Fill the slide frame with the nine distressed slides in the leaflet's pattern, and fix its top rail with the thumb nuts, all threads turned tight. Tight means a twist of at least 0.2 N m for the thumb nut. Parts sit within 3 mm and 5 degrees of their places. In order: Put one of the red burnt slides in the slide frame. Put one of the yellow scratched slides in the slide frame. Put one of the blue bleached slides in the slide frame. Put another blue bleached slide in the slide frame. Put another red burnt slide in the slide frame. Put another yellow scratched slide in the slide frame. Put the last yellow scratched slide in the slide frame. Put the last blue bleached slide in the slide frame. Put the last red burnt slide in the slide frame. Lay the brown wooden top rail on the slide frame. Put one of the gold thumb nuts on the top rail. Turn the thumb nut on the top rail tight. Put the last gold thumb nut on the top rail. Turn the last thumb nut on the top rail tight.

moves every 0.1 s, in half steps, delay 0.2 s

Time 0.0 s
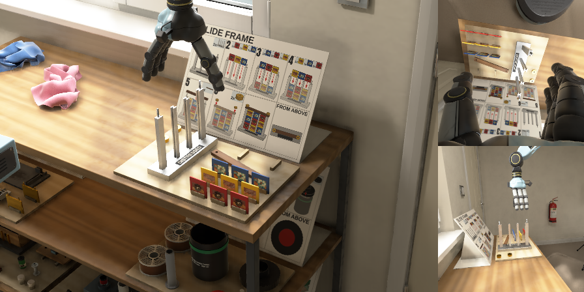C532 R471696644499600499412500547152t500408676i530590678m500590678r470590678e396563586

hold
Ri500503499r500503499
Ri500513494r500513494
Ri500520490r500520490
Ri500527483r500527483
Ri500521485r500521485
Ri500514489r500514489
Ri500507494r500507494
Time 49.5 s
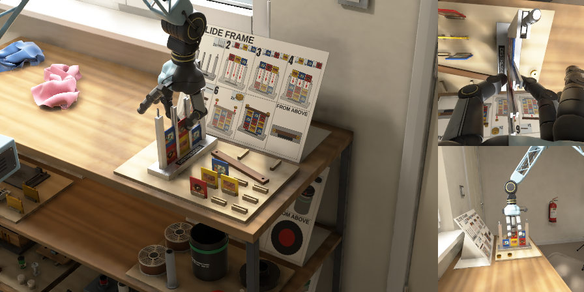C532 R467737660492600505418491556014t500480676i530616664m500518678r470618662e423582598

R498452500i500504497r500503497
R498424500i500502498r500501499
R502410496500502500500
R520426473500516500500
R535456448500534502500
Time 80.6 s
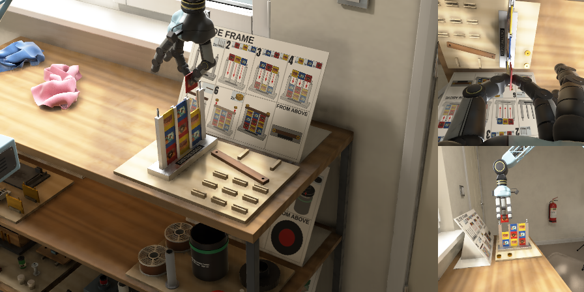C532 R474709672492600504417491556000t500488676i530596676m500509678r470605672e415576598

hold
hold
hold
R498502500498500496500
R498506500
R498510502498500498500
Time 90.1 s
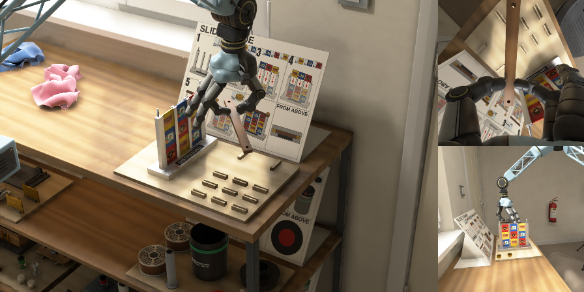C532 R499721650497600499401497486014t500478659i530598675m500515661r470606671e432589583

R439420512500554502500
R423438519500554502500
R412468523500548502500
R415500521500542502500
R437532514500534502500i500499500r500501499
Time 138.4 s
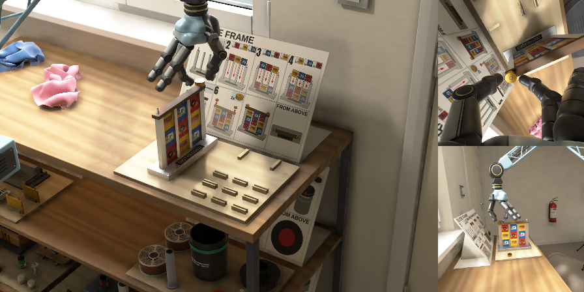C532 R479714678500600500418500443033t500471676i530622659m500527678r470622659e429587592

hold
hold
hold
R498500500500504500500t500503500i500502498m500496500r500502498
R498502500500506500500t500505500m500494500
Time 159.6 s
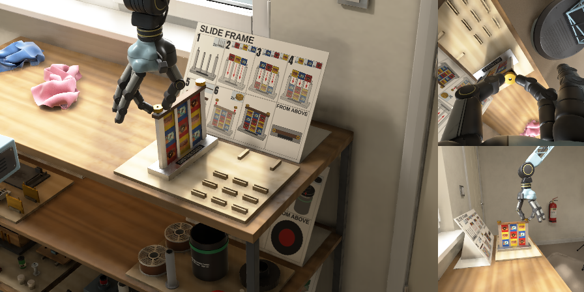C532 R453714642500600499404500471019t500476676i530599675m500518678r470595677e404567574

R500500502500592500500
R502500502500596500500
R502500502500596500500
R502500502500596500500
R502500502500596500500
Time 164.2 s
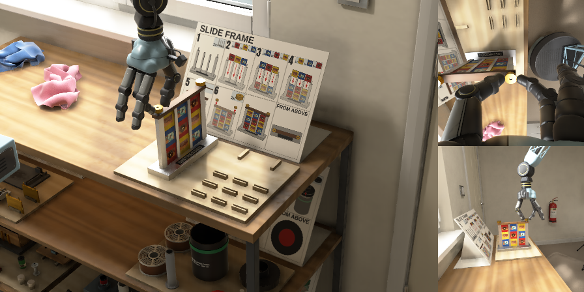C532 R454714642500600499448499415024t500474676i530599675m500522678r470595677e378562614

R500500500500410500500t500498500i500515490r500520487
R500500500500410500500i500513491m500501500r500516488
R500500500500410500500i500505495r500511491
R502500502500410500500i500507495r500507494
R500500502500412500500r500504497
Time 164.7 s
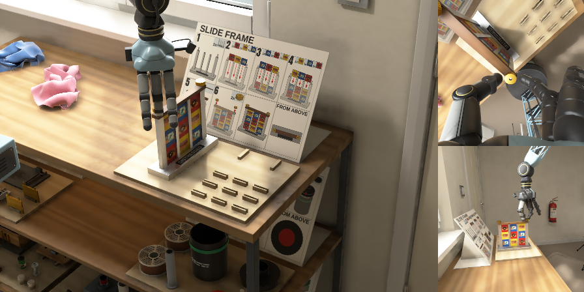C532 R454714642500600500531500405034t500470676i530616665m500528678r470619662e381561608

R500500500500412500500i500505496
R500500500500410500500i500506495
R500500500500410500500
R500500500500410500500
R498500500500410500500
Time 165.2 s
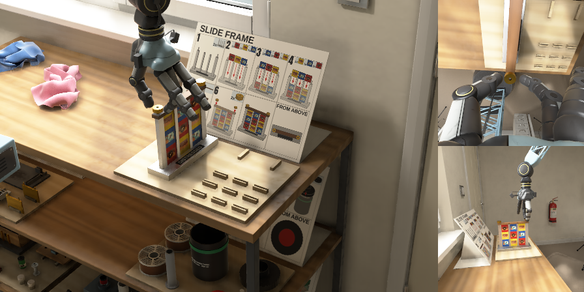C532 R454714642500600500592500461034t500470676i530623658m500528678r470625657e384561603

R500500500500412500500
R500500500500412500500
R500500500500410500500
R498500500500410500500
R498500500500410500500e514502475
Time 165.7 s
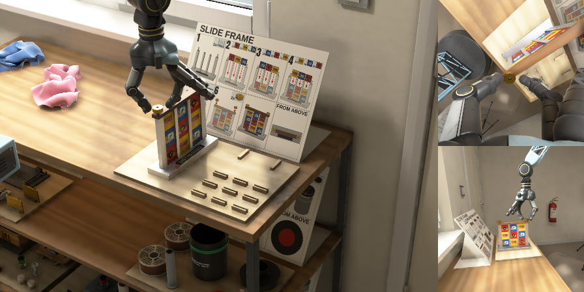C532 R454714643500600500590500544034t500470676i530624657m500528678r470624657e387561598

R498500500500410500500
R500500500500412500500
R500498500500412500500
R500500500500410500500
R500500500500410500500
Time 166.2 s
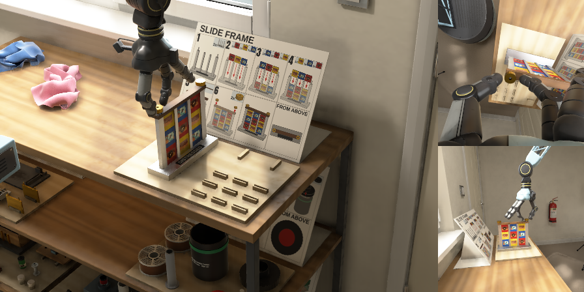C532 R454714643500600500525500597034t500470676i530624657m500528678r470624657e391561592

R500500500500410498500
R498500498500412498500
R498500498500412500500e518506471
R500500500500410500500
R500500498500408500500
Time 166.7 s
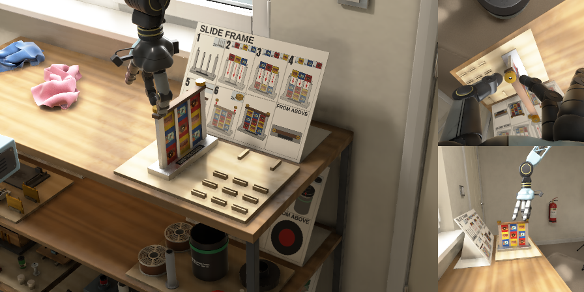C532 R453714642500600500443500582034t500470676i530624657m500528678r470624657e395562586

R500500498498406500500
R500500500498406500500
R500502500500410500500
R500502498500418500500
R500504498500432500500
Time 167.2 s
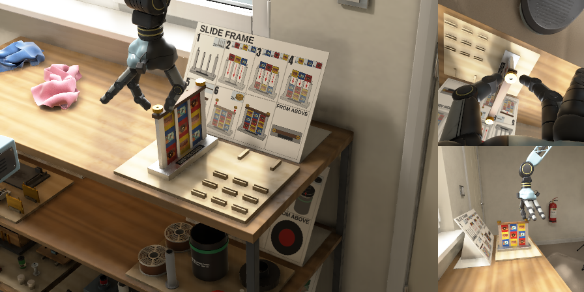C532 R454714642500600499400500508034t500470676i530624657m500528678r470624657e400564579

R502504500500462500500
R500502502502488500500
hold
hold
R500500500500504500500t500503500m500497500
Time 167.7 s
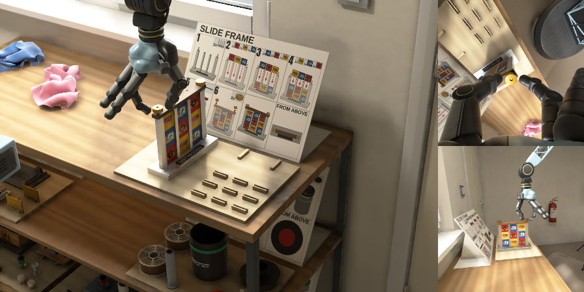C532 R454714642500600500406500467034t500470676i530624657m500528678r470624657e402566575

R500500498498506500500t500506500m500494500
R500500498498508500500
R500500500500516500500t500506500m500494500
R500500500500536500500t500506500m500494500
R498500500500556500500t500502499m500498499
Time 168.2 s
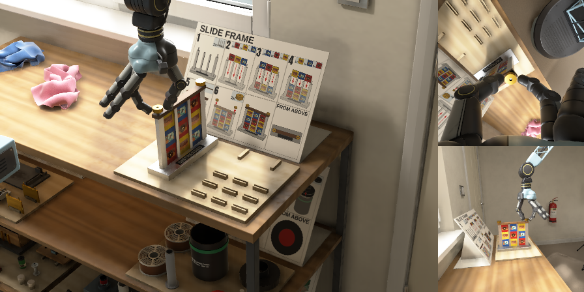C532 R454714642500600500404500472024t500475676i530624657m500522678r470624657e402566576

R498500502500576500500t500504498i500499501m500493497r500499501
R500500502500590500500t500508497i500495504m500488495r500495504
R500500502500594500500t500510496i500491508m500486495r500491508
R500500502500594500500e485492523
R500500502500594500500i500492506r500492506
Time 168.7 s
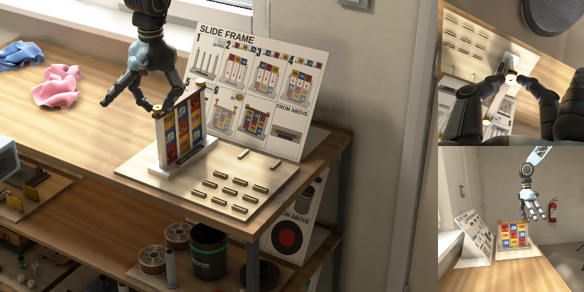C532 R454715642500600500407500537020t500477676i530621660m500521678r470621660e397563584

R500498502500592500500i500492506r500492506
R500498502500590500500t500509497i500492505r500492505
R502500502500590500500i500493505r500493505
R502500502500590500500
R502498502502590500500i500496503r500496502
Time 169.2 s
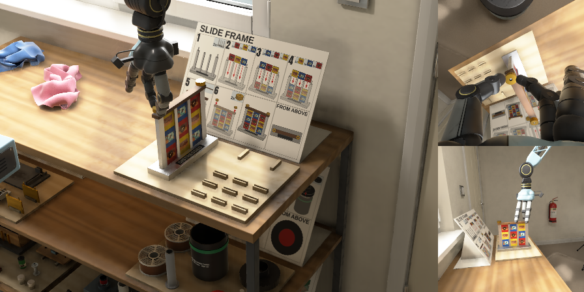C532 R453715642500600500470500595020t500477676i530609670m500520678r470608670e393562590

R502498502502590500500i500501499r500501499
R502498502500590500500r500502499
R504498502500590500500r500498501
R504500500500590500500r500497502
R502500500500590500500r500499501
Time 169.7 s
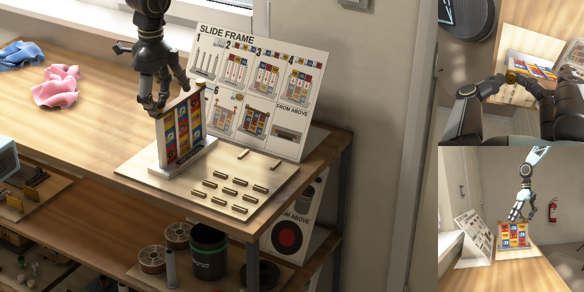C532 R453715642499600500553500585020t500476676i530604673m500520678r470607671e389561596

R502498500500590500500i500504497r500499500
R502498500500590500500r500501499e491500513
R502500500500590500500
R502500498500590500500r500497501
R502500498500590500500
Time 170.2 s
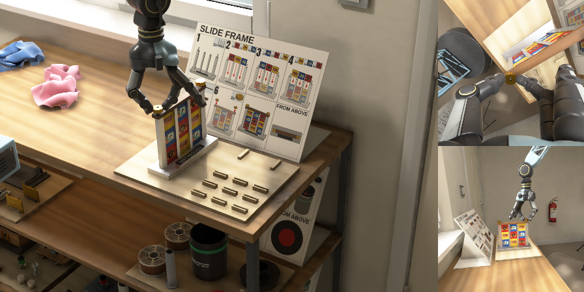C532 R454715642499600500599501515020t500476676i530602674m500520678r470604672e386561601

R502500498500590500500r500495502
R502498498500590500500r500495502
R502498498500590500500r500495502
R502500498500590500500
R500500498500590500500
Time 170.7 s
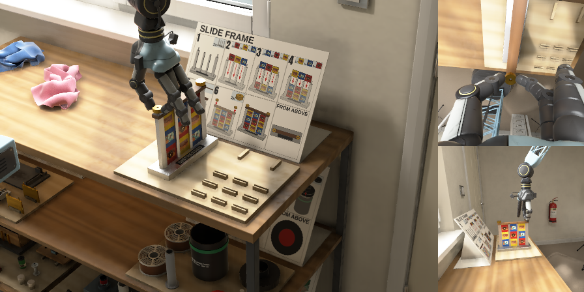C532 R454715642500600500576500435020t500476676i530601674m500520678r470598675e383561607

R500500498500590500500
R500500498500592500500
R500500498500592500500
R500500500500590500500e489502517
R500500500500590500500
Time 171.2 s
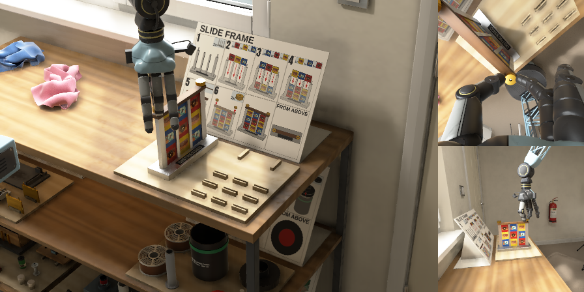C532 R454715642500600500499500400020t500476676i530601674m500520678r470596676e379562613

R500500500500588500500
R500500500500578500500
R500498500500566500500
R500498500500538500500
R500500500500512500500
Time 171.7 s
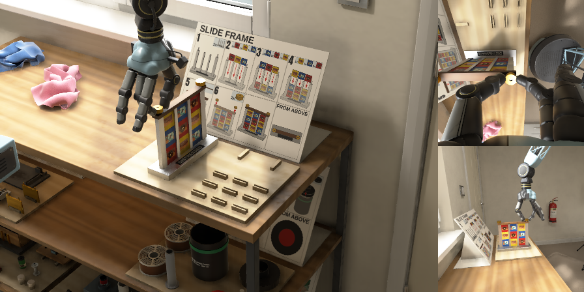C532 R454715642500600500428500431020t500477676i530601674m500520678r470596676e376563618

hold
hold
R500498500500502500500t500507498i500505497m500490497
R500496500t500502499i500502499m500497499
R500494500500476500500t500499500i500501500m500501500
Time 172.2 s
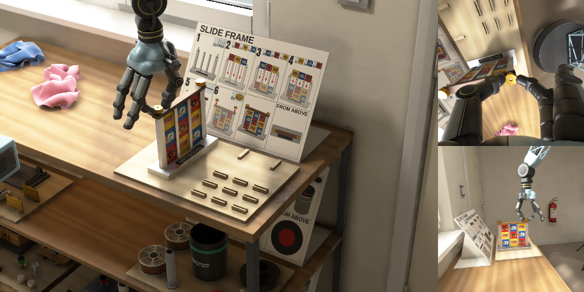C532 R454715642500600500420500440020t500477676i530602674m500520678r470596676e376563619

R500492500500446500500i500499500
R500494500500426498500t500499500
R500498500500414498500t500498500i500498502m500501500
R500500500498408500500t500496500i500501500m500504500r500505498
R502500500498408500500t500495500i500509495m500506500r500513493
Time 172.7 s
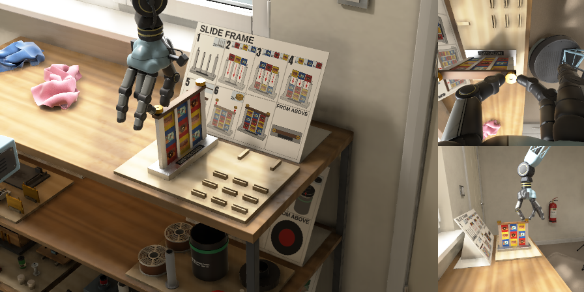C532 R454714642500600500452500412022t500476676i530601674m500522678r470596676e377562614

R502500500500410500500i500514491m500504500r500517490
R500500500500410500500t500498500i500517488r500516490
R500500500500408500500i500512491r500514490e516496473
R500500502500408500500i500506495r500511492
R502500500500410500500i500505496r500508494
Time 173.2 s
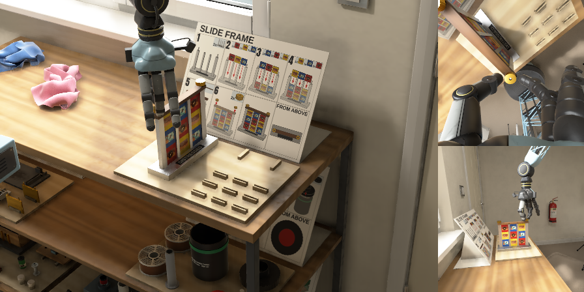C532 R454714642500600500537500407032t500471676i530615665m500527678r470614665e381561608

R500500500500410500500i500506495r500505496
R500500502500408500500
R500498500500408500500i500503497
R498500500500410500500
R498500500500410500500i500502498
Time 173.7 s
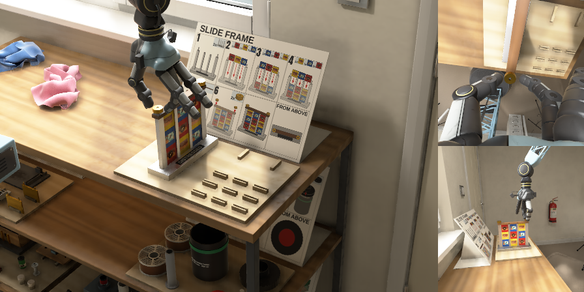C532 R454714642500600500595500469032t500471676i530623659m500527678r470625657e384561603

R500500500500410500500i500504496
R500500500500410500500
R500500500500408500500i500504496
R498500500500408500500i500504496
R498500500500410498500e514502475
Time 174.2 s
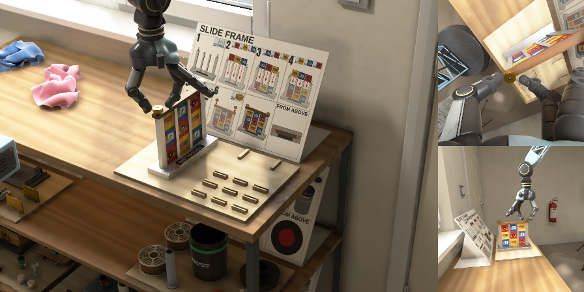C532 R454714643500600500585500552032t500471676i530622659m500527678r470625657e387561598

R500500500500410498500
R500500498498410500500
R498500500498410500500
R498500500500408500500
R500498498500408500500
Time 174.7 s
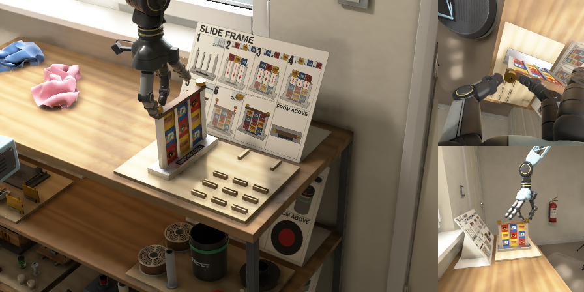C532 R454714643500600500515500599032t500471676i530622659m500527678r470625657e391561592

R500500498500410500500
R500500500500410500500
R498500500500410500500
R500500498500410500500
R500500498500408500500e522506471
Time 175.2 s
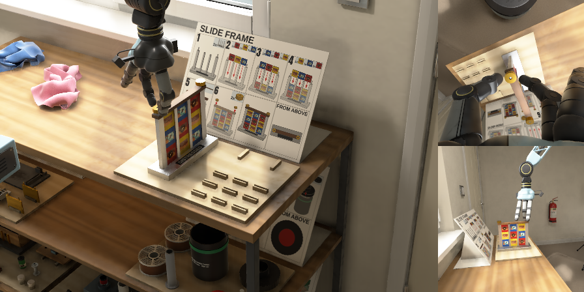C532 R454713642500600500434500575032t500471676i530622659m500527678r470625657e394562586

R500500500500408500500
R500500500500410498500
R500504500500418498500
R500506500500430500500
R502504500500458500500
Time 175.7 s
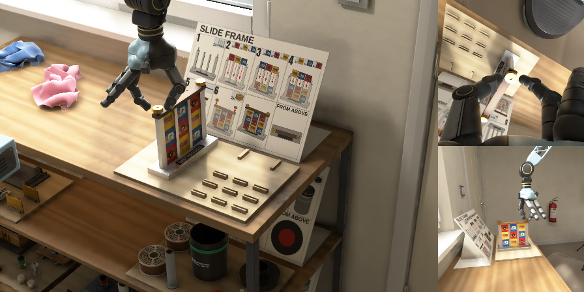C532 R454714642500600500400500498032t500471676i530622659m500527678r470625657e400564579

R500502500500484500500
R498500500
hold
Rt500502500i500503497m500498500
R500500500500504500500t500505500m500495500
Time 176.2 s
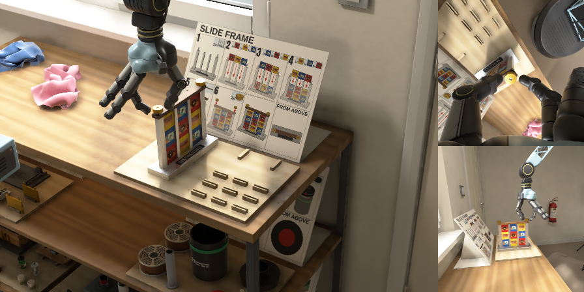C532 R454714642500600500404500471032t500471676i530622659m500527678r470625657e401565577

R500502500500506500500t500505500m500494500
R500502500500508500500t500505500m500494500
R500502500500512500500t500505500m500494500
R500500500500532500500t500505500m500499500
R500500500500556500500t500503499i500503497m500495498
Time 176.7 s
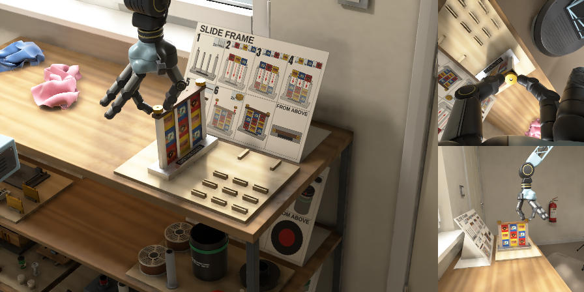C532 R454715642500600500403500476022t500476676i530621660m500522679r470625657e401565578

R500500500500574500500t500505498i500500499m500490496r500497503
R498500500500586500500t500508496i500496503m500484494r500492507
R500498502500592500500i500494505m500485495r500491508
R500498502500592500500t500509497i500494504m500485495r500491507
R500498502500592500500i500496503r500491506
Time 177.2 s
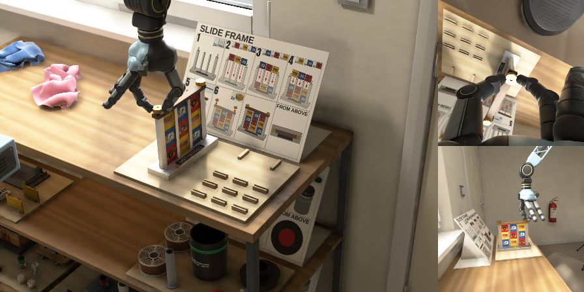C532 R454715642500600500408500538019t500478676i530615665m500520678r470620661e397563585

R500498502502592500500i500497502r500493505
R502498502502592500500i500495503r500492505e487498515
R502498500500592500500i500497502r500492505
R502498500500592500500i500497502
R502498502500592500500i500496502r500495503
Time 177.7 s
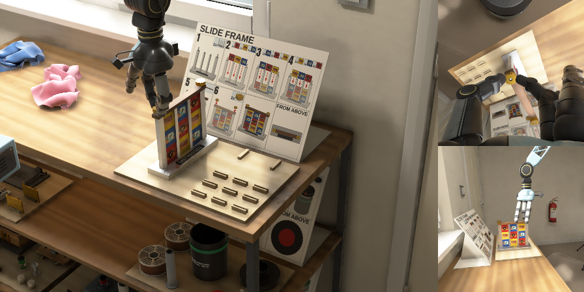C532 R453715642500600500471500596018t500477676i530607670m500519678r470607670e393562591

R502498502500592500500i500498501
R502498502500592500500i500498501
R502498500502592500500i500497502m500487495
R502498500502592500500
R502498500500592500500
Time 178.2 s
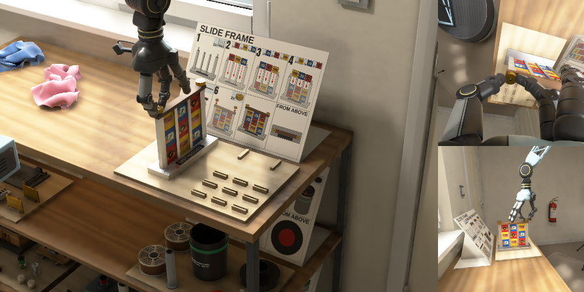C532 R454715642500600500555500583018t500477676i530604672m500519678r470601674e389561597

R502498500500592500500i500500499r500499500
R502498500500592500500
R502498500502592500500i500500499r500499500
R502498500502590500500i500495502r500497501
R502498500500590500500
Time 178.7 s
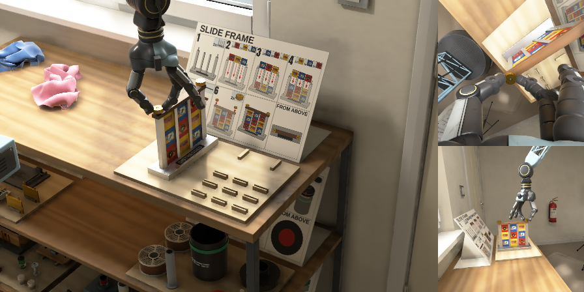C532 R454715642500600500599500511018t500477676i530601673m500519678r470600674e385561603

R502500500500592500500i500494503r500496501
R502498498500592500500e491500513
R502498498500592500500
R502498500500592500500
R500498500500592500500
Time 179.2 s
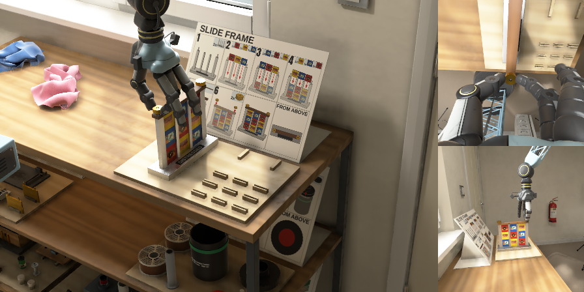C532 R454715642500600500572500431019t500477676i530595676m500519678r470595676e382561608

R500498498500592500500
R500498498500592500500
R500498500500592500500
R500498500500592500500
R500498498500592500500
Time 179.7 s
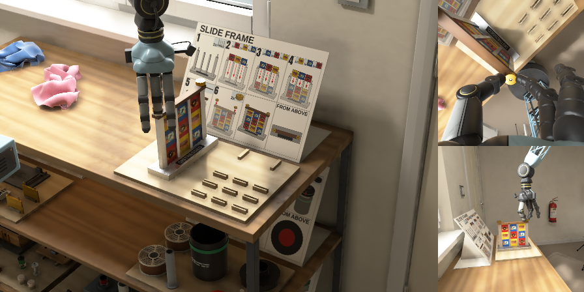C532 R454715642500600500492500400019t500477676i530594677m500519678r470595676e379562614

R500498498500584500500
R500498500500572500500
R500498500500546500500
R500498500500518500500
hold
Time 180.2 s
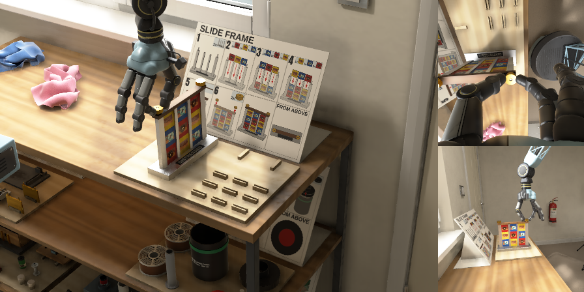C532 R454715642500600500425500434019t500478676i530594677m500520678r470595676e375563620

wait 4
R500496500
hold
hold
R500496500500504500500t500508497m500488496
R500494498500502500500t500503499m500495498
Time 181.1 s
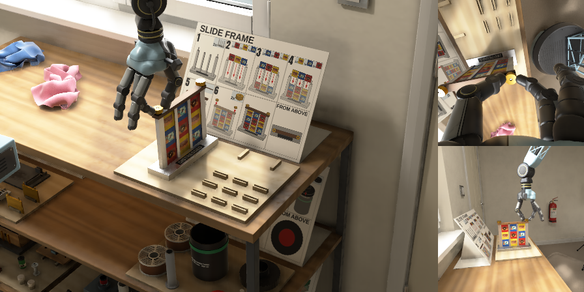C532 R454715642500600500423500436019t500478676i530594677m500520678r470595676e375563621

R500492498500476500500t500499500m500500499
R500490498500448500500m500501500
R502492500500426500500t500499500e512492467
R502498500500414500500t500499500m500501500
R500500500500410500500t500497500i500502499m500503500r500502499
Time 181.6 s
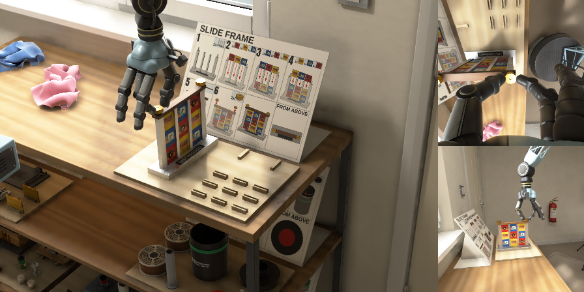C532 R454713642500600500448500415021t500477676i530594677m500521679r470595676e376562616

R500500502500408500500t500494500i500509496m500506500r500509496
R500500500500408500500i500517491r500515492
R500500500500410500500i500520488r500517490
R500500500500410500500i500518487r500516490
R500500500500410498500i500512490r500512492
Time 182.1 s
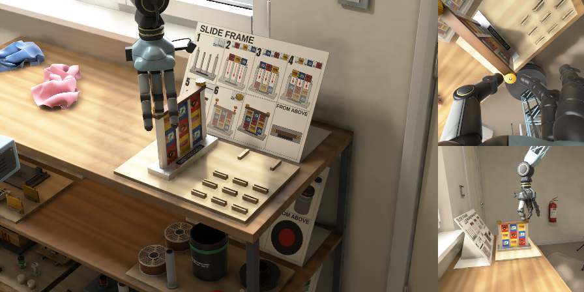C532 R454714642500600500532500405032t500471676i530610669m500527679r470608669e380561610

R500500500500410498500i500508493r500510493
R500498502500410500500i500505496r500507494
R500500502500408500500
R500500500500408500500i500502499
R500500500498410500500
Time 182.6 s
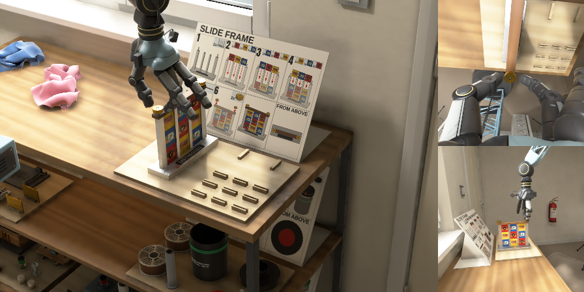C532 R454713642500600500593500463033t500470676i530624657m500527679r470623658e383561605

R500500500498410500500
R500500500500410500500
R500500500500410500500
R498500500500410500500e516500475
R498500500500410500500
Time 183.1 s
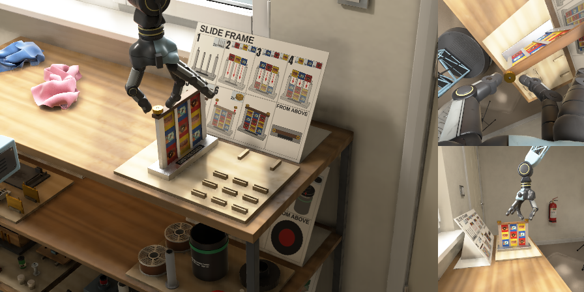C532 R454713642500600500588500547033t500470676i530625657m500527679r470624657e386561600

R500500498500410500500
R498500500500410500500
R500500500500410500500
R500500500500410500500
R500500500500410500500
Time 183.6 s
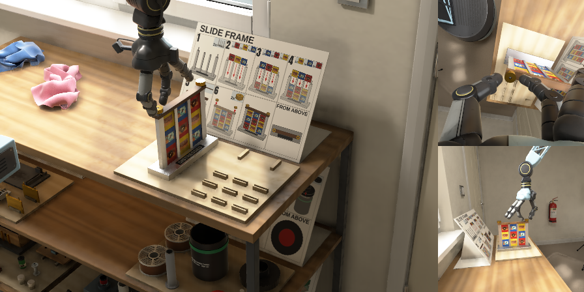C532 R454713642500600500521500598033t500470676i530625657m500527679r470624657e389561594

R498500500498408500500
R498498498498410498500
R500498498500410500500
R500500498500410500500
R500502500500410500500
